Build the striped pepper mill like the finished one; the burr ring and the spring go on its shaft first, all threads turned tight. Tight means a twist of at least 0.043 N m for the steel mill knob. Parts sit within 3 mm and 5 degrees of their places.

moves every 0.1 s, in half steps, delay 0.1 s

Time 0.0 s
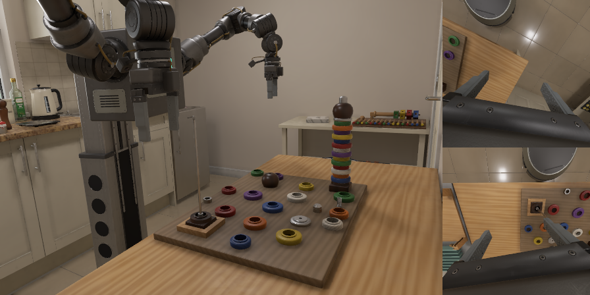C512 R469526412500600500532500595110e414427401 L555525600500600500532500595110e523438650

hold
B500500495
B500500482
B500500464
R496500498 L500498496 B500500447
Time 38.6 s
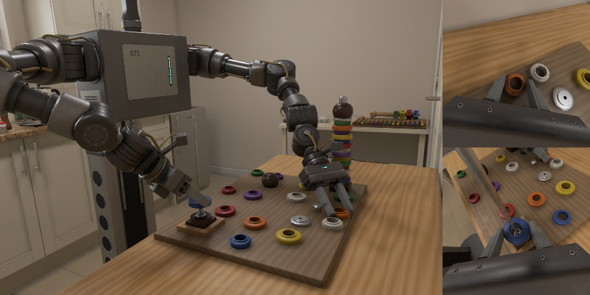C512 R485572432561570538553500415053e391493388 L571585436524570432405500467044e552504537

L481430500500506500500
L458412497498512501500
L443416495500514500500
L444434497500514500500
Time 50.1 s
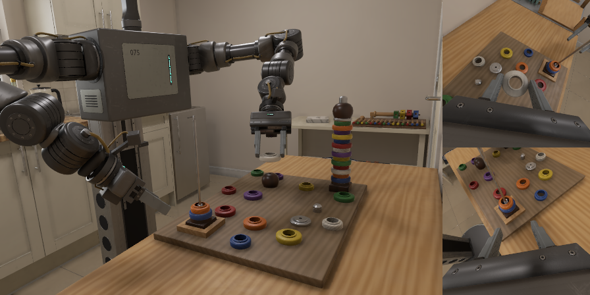C512 R465565414561569537552500415060e367486391 L528549454485569430402500520053e562474555

L425418459500502500500
L425418462
L425418462500502500500
L424418460
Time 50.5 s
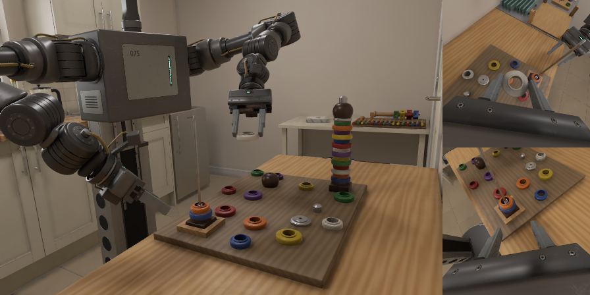C512 R465565414561569538552500415060e366487391 L513533446484570430402500521053e555462544

L422424457500502500500
L415436454500502500500e437444440
L410448452
L417470457
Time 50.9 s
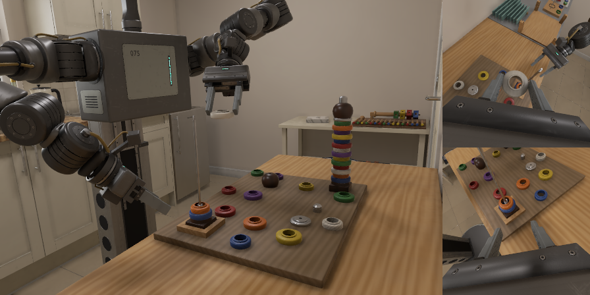C512 R465565414561569537552500415060e366487391 L498518438484570430403500523053e545450533

L431488465
L461500479
hold
hold
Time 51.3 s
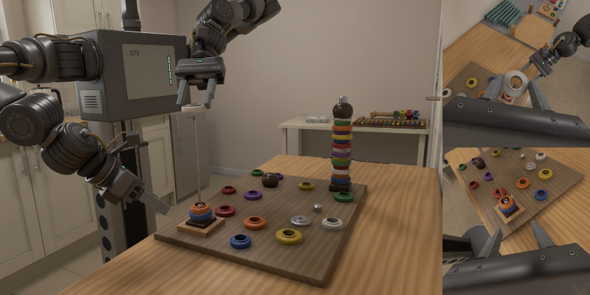C512 R465565413561569538552500415060e366487391 L484515430484570430403500523053e535446523

hold
hold
L498532501
L498564504
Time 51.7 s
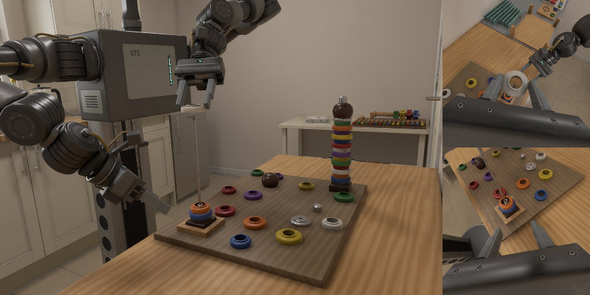C512 R465565414561569537552500415060e366487391 L484515431483569430403500523053e535447523

L499592506
L502598503e509564480
L501606502
L500604500
